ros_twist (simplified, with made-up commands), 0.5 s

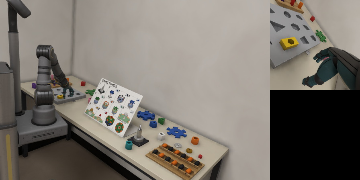R 329 296 881, 0 -1 -100, 89 45 0, 60, tips 12 3 104, 17 75 106, 3 76 105. Base. Camera -337 -1319 1597, 60 73 -33, 79 -60 13

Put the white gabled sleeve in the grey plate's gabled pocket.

twist: {linear: {x: 0.000, y: 0.000, z: 0.000}, angular: {x: 0.00, y: 0.00, z: 0.00}}
gripper: {position: 0.060}
thumb: {thumb_x: 0.000, thumb_y: 0.000, thumb_z: 0.000}
index: {index_x: 0.000, index_y: 0.000, index_z: 0.000}
middle: {middle_x: 0.000, middle_y: 0.000, middle_z: 0.000}
cmd_vel: {linear: {x: 0.009, y: -0.082}, angular: {z: 0.027}}
